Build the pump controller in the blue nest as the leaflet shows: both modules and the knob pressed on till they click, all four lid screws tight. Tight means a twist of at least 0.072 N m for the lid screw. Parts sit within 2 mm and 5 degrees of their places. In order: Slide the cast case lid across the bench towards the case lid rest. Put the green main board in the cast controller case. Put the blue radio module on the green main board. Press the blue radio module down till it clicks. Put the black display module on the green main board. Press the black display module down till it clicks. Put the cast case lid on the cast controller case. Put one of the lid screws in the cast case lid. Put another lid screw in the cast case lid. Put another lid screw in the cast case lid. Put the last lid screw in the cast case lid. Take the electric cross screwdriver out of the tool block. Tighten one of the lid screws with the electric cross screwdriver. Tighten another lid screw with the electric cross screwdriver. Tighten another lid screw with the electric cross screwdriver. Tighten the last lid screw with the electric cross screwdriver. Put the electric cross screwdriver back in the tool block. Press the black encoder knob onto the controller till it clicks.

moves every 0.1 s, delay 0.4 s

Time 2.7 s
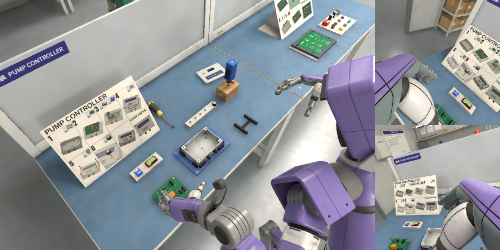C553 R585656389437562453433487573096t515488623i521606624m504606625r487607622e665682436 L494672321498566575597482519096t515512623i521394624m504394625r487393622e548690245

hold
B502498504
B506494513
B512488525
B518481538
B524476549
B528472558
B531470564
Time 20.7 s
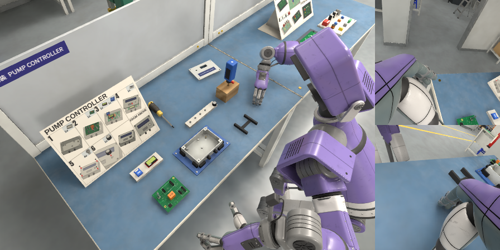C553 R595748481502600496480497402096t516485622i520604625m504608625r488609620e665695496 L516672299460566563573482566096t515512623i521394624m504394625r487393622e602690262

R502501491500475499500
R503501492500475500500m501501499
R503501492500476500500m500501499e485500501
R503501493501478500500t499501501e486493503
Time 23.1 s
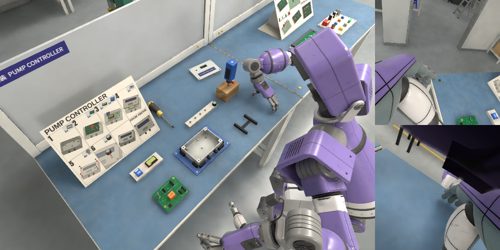C553 R597746471504600501570497429096t515475616i521618616m504620617r488620614e646695498 L516672299460566563573482566096t515512623i521394624m504394625r487393622e602690262

R500493500
hold
hold
R500500500
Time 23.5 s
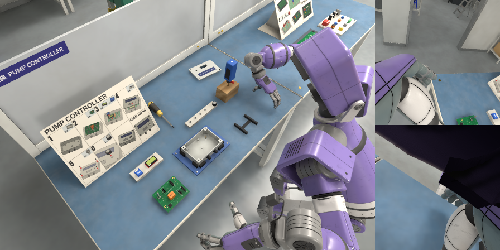C553 R597737471504600501570497429096t515475616i521618616m504620617r488620614e646689499 L516672299460566563573482566096t515512623i521394624m504394625r487393622e602690262

hold
R500499501500503500500
R501499503500506500500
R501498505500510500500
R501497507500515500500
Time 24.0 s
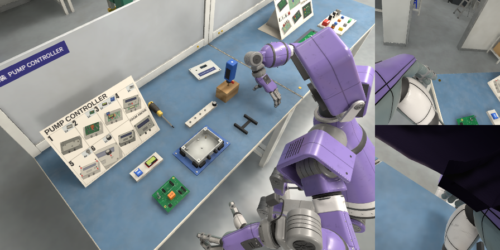C553 R597737471504600500570497429096t515475616i521618616m504620617r488620614e646689499 L516672299460566563573482566096t515512623i521394624m504394625r487393622e602690262

R502497509500520500500
R503496511500523500500
R502495514500526500500
R502495516500530500500
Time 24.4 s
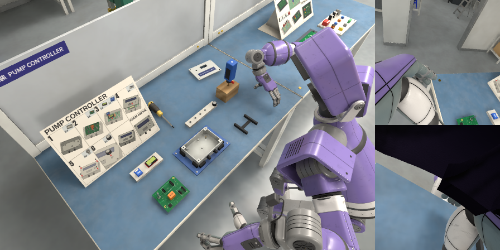C553 R598736473505600500558497419096t515475616i521618616m504620617r488620614e649688499 L516672299460566563573482566096t515512623i521394624m504394625r487393622e602690262

R501495518500533500500
R499495520500533500500
R498495522500533501500
R497496523500533501500
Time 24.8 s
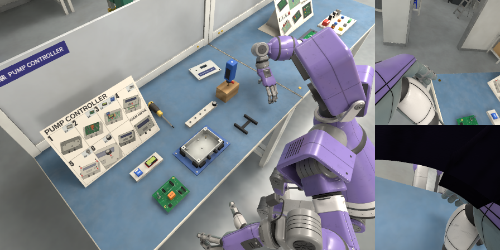C553 R599734479504600498522497403096t515475616i521618616m504620617r488620614e659686499 L516672299460566563573482566096t515512623i521394624m504394625r487393622e602690262

R495496524500533500500
R493496525500533500500
R491497527500534500500
R489497528500533501500
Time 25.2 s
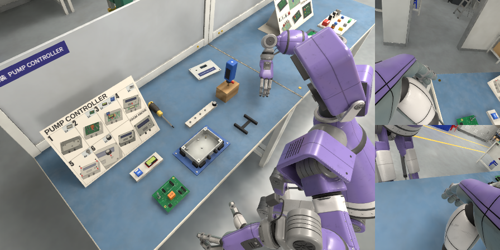C553 R598732488503600496472497404096t515475616i521618616m504620617r488620614e670682496 L516672299460566563573482566096t515512623i521394624m504394625r487393622e602690262

R487497529501533501500
R484497530501533500500
R481497532501534500500
R478497532500534501500
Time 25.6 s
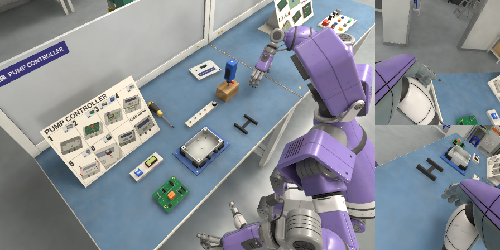C553 R594731500501600495428497430096t515475616i521618616m504620617r488620614e676679495 L516672299460566563573482566096t515512623i521394624m504394625r487393622e602690262

R476497532500533501500
R473497532501533500500e486502506
R469498531501533500500
R465499530501533500500
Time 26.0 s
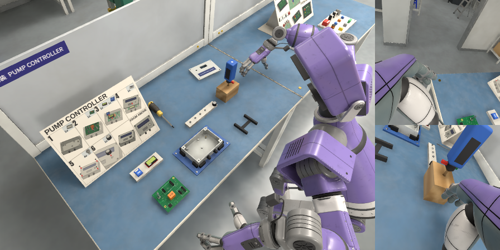C553 R586729513499600495403497474096t515475616i521618616m504620617r488620614e676679495 L516672299460566563573482566096t515512623i521394624m504394625r487393622e602690262

R460502529501534500500
R454504528502534500500
R449507526502533500500
R447510523502530500500e437507502
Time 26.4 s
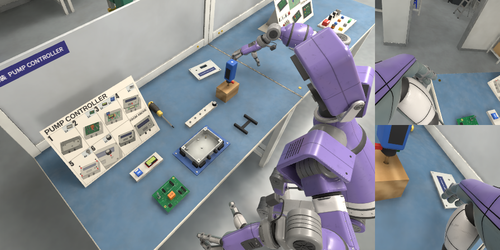C553 R573729527497600496403498524096t515475616i521618616m504620617r488620614e667681497 L516672299460566563573482566096t515512623i521394624m504394625r487393622e602690262

R449514517502525500500e437505497
R452516512502521500500
R460516508502515500500
R469515504501509499500
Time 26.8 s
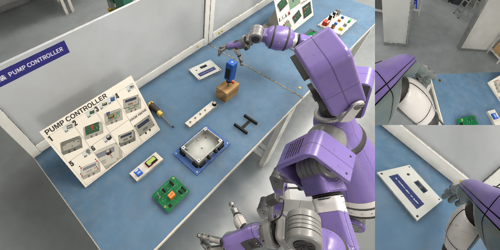C553 R552732539495600498426498567096t515475616i521618616m504620617r488620614e644685500 L516672299460567563573482566096t515512623i521394624m504394625r487393622e602690262

R479511502501506499500
R485507500501504500500
R492504500
hold
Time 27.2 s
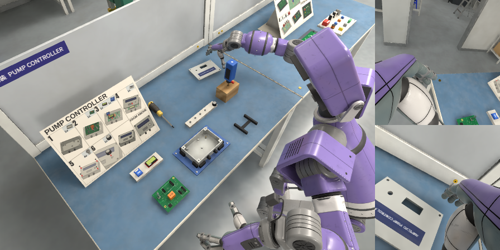C553 R535738543495600499443498582096t515475616i521618616m504620617r488620614e621688495 L516672299460567563573482566096t515512623i521394624m504394625r487393622e602690262

hold
hold
R500505499501500499500t500503502r500497502
R500510499t500505502i500498501m500498500
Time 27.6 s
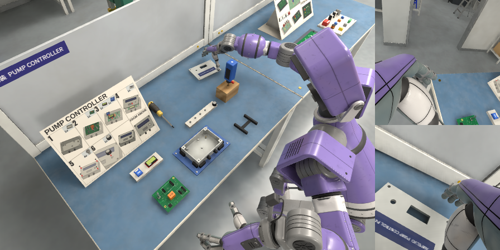C553 R531740543495600500447497584096t515475616i521618616m504620617r488620614e616689493 L516672299460566563573482566096t515512623i521394624m504394625r487393622e602690262

R500513499t500501501m500498502
R500514500t500501500i500499500m500499500
R499513500t500503501i500498501m500499500
R499510499t500499500i500499501m500498502
R500505500t500500499i500501500m500500501
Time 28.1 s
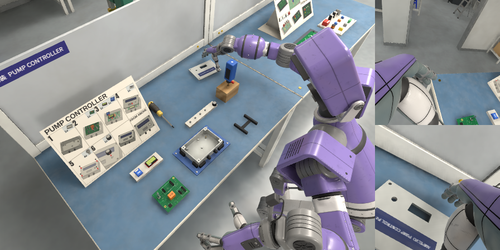C553 R531743543496600501446497584096t515478617i521617617m504619617r488617615e616691492 L516672299460566563573482566096t515512623i521394624m504394625r487393622e602690262

Rt500504502i500499501m500499501
Rt500499500i500500501
Rt500500501i500498501m500497502r500497502
Rt500502501i500494503m500495503r500495503
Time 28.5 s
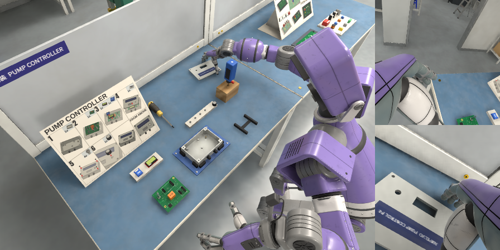C553 R531748543496600501446497584096t515478618i521616618m504617619r488617616e615693491 L516672299460566563573482566096t515512623i521394624m504394625r487393622e602690262

Rt500504502i500493504m500495503r500495503
Ri500496503m500495503r500495503
Ri500496503m500496503r500496502
Rt500504502m500497502
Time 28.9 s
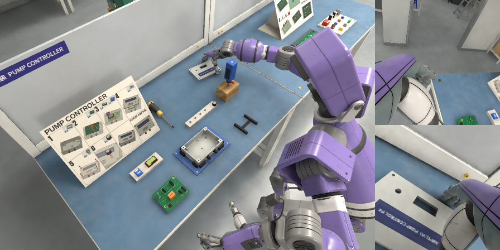C553 R531748543496600501446497584096t515479618i521615619m504615620r488615617e615693491 L516672299460566563573482566096t515512623i521394624m504394625r487393622e602690262

Rt500504501i500496501m500499500
Rt500506502i500495502m500499500r500495501
hold
Rt500506502i500495502m500499500r500501500
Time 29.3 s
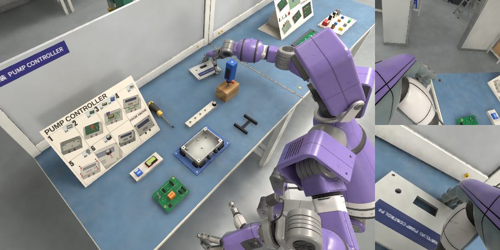C553 R531748543496600501446497584096t515483620i521609623m504609624r488609620e615692491 L516672299460566563573482566096t515512623i521394624m504394625r487393622e602690262

Rt500507502i500494502m500498500r500497501
hold
R500501500i500493502r500501500
Rt500505501r500501500
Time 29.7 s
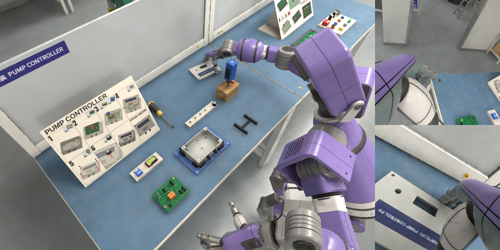C553 R531748543496600501446497584096t515485622i521608623m504608624r488607621e615692492 L516672299460566563573482566096t515512623i521394624m504394625r487393622e602690262

hold
R501501500
R506501500500499500500
R513501500
R523501501500499500500t497504501i500493503m500497501r500499500
R530501501500498500500
R535501501500497500500e538495512
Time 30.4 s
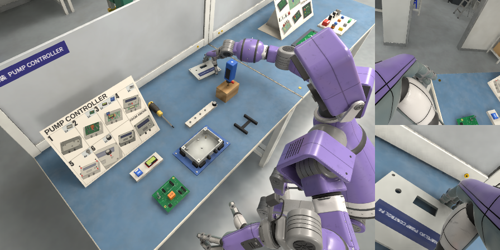C553 R531748543496600501446497584096t516487622i521609623m504609624r488609620e616693492 L516672299460566563573482566096t515512623i521394624m504394625r487393622e602690262

R537501501500497499500
R539501500500497499500
R537502498499497500500
R537502495499497500500
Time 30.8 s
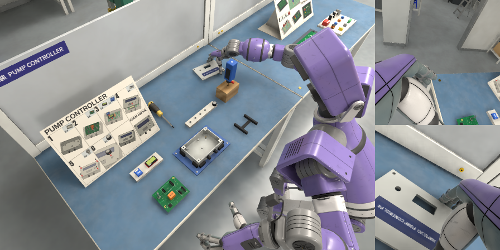C553 R541748543495600501444497583096t516486622i522609623m504608624r488608620e630692497 L516672299460566563573482566096t515512623i521394624m504394625r487393622e602690262

R537502491499496499500t497503500r500501500
R535502486499496499500
R534502483499495499500
R533502481499495499500
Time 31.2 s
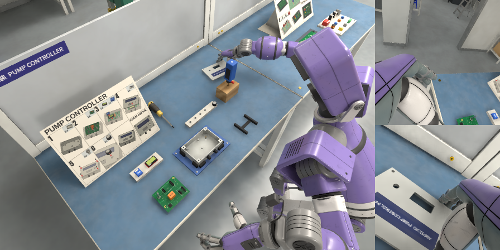C553 R556748542495600501441496580096t516486622i522609623m504608624r488608620e647690499 L516672299460566563573482566096t515512623i521394624m504394625r487393622e602690262

R532502480499494499500
R530502479499492499500
R529502477499491499500
R528502474499489499500
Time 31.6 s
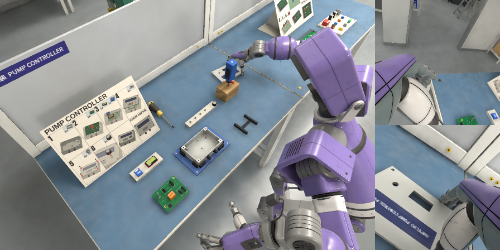C553 R571748536495600501436496576096t515487622i521609623m504608624r488609620e663687498 L516672299460566563573482566096t515512623i521394624m504394625r487393622e602690262

R526502473499487499500
R523502474499485499500
R520502474499481499500
R514502478498477499500t500503501i500491503m501497501r500499500
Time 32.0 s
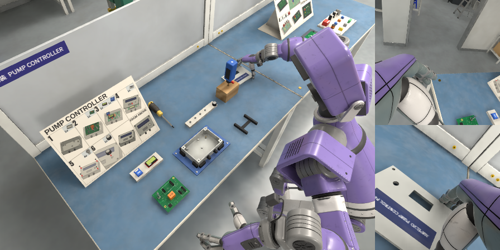C553 R583748527495600501427496569096t515487622i521610623m504608624r488609620e677681494 L516672299460566563573482566096t515512623i521394624m504394625r487393622e602690262

R508502482498475499500
R504502485499475499500
R503502486500474499500
R502502485499473500500
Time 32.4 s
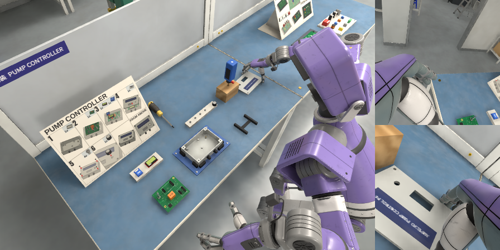C553 R592748517496600500413496549096t514487622i520610622m504608624r488609620e686676490 L516672299460566563573482566096t515512623i521394624m504394625r487393622e602690262

R501502484499473500500
R501501483500472500500
R501501482500473499500
R501502482499473499500t498504501i503490504m500498500
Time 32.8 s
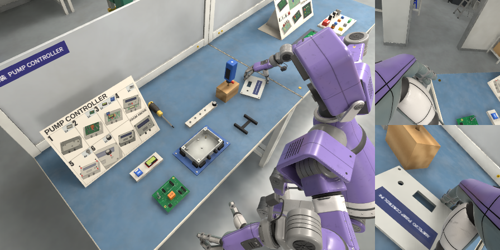C553 R594748511497600498401497514096t515486622i519610622m505608625r488608620e686675489 L516672299460566563573482566096t515512623i521394624m504394625r487393622e602690262

R500502482499473500500
R499501482500473500500
R499502481500473499500
R499502480500473499500t499505501i503491503m499500500r500501500
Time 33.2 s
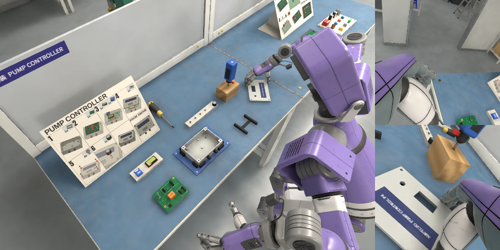C553 R595748504498600497403497476096t515486622i519610622m505608625r488608620e684677491 L516672299460566563573482566096t515512623i521394624m504394625r487393622e602690262

R498502480500472499500t499505501m500501500
R498502480500472499500i502492503e481507508
R500502480500473499500m500499500r500499500
R501502479501473499500t499506502i502491503
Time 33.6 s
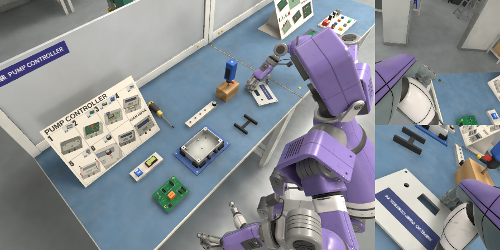C553 R595748497499600496419497441096t514484621i520610622m504607624r488608620e679680493 L516672299460566563573482566096t515512623i521394624m504394625r487393622e602690262

R501502479501473499500t500507502
R501502480501473499500
R501503481501473499500t500508502i501493502r500501500
R501503484501473499500t499507502i501494502
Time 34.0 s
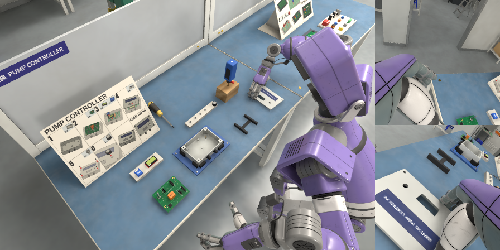C553 R595748488500600496448496415096t514484621i520609623m504608624r488608620e671683496 L516672299460566563573482566096t515512623i521394624m504394625r487393622e602690262

R501502487501473499500
R501502489501473499500t498506502i503494503
R501503490501473500500e477504503
R502502491501473500500e478501503
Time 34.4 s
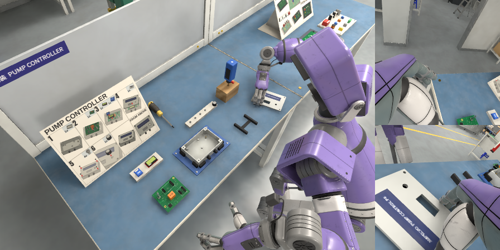C553 R595748480502600496484496401096t515483621i520608623m504607624r488609620e664686498 L516672299460566563573482566096t515512623i521394624m504394625r487393622e602690262

R503502492501473500500i501494502e480503502
R503502492501475499500
R503501493501476500500
R503501494501479500500t498509502i501493502r500499500
